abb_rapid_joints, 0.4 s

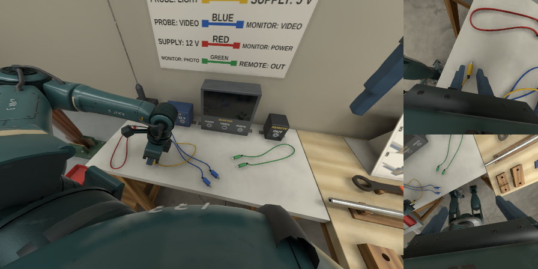R joints 148 38 -107 108 -42 97 -114, 323 -142 1207, 0 0 -100, 0 -100 0, 110. L joints 95 68 -112 135 -100 101 4, 272 326 889, -18 38 -91, 90 43 0, 28. Torso joints 372. Base. Head 26 46. Camera 102 36 1301, 62 31 -72, 44 -90 0
T_ROB_R: MoveAbsJ [148.2,38.2,-106.9,107.7,-41.5,97.5,-114.2], vmax, fine, tool0;
T_ROB_R: g_MoveTo 110.0;
T_ROB_L: MoveAbsJ [95.5,68.2,-112.4,135.3,-99.6,101.1,3.5], vmax, fine, tool0;
T_ROB_L: g_MoveTo 28.0;
Set_torso [372.2];
Set_base [0.0,0.0,0.0];
Set_head [26.3,45.8];

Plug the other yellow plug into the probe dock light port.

T_ROB_R: MoveAbsJ [148.2,38.2,-106.9,107.6,-41.5,97.6,-114.2], vmax, fine, tool0;
T_ROB_L: MoveAbsJ [97.3,68.0,-115.1,135.0,-99.7,99.8,3.8], vmax, fine, tool0;
Set_torso [371.4];
Set_base [0.2,0.1,0.0];
